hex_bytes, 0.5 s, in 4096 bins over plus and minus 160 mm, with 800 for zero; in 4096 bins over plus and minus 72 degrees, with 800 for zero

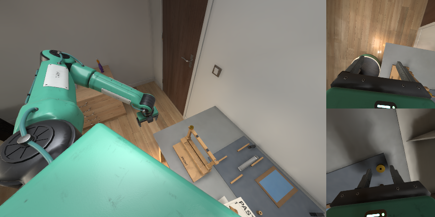R 596 892 -162, 0 100 0, -96 0 -29, 53. L -96 622 412, -9 98 15, 89 1 46, 97. Base. Head 32 50. Camera 934, 0 77 64, 100 0 0

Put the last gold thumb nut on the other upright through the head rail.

7FE8048AD8008008008388008008008008008001F6800800800800800
